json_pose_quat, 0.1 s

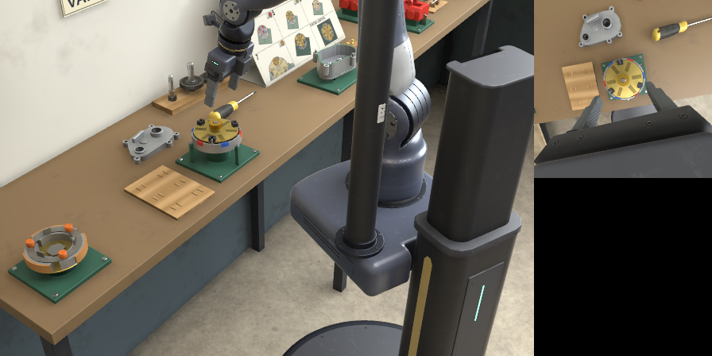R 416 192 187, 25 13 -96, 47 -88 1, 80. Base. Camera -786 745 894, 71 -39 -58, -49 -87 -1
{"arm": {"position": [0.416, 0.192, 0.187], "rotation": [0.032, -0.959, -0.243, -0.140], "gripper": 0.080}, "base": [0.000, 0.000, 0.000]}

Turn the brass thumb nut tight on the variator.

{"arm": {"position": [0.415, 0.191, 0.190], "rotation": [0.034, -0.958, -0.242, -0.148]}}
